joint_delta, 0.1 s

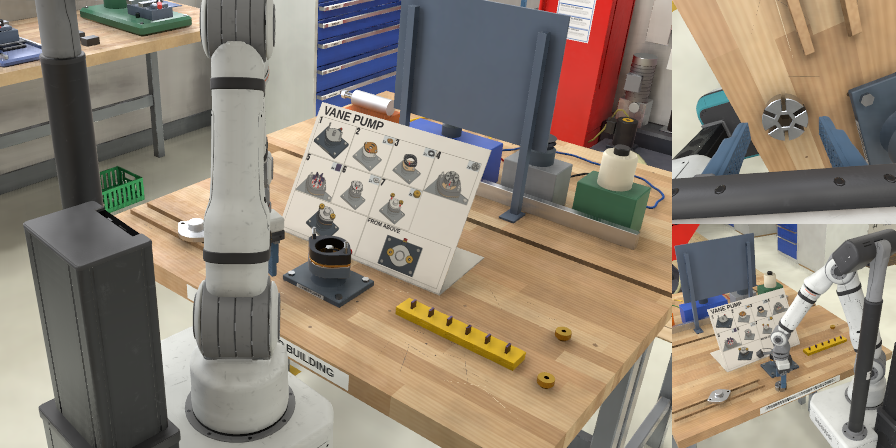R joints -48 15 136 0 29 -30, 297 265 899, 0 0 -100, 98 -20 0, 70. Torso joints 481. Base. Camera -474 -720 1675, 63 62 -47, 72 -70 3

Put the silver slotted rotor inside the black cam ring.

R501506498500496494500 B500500500
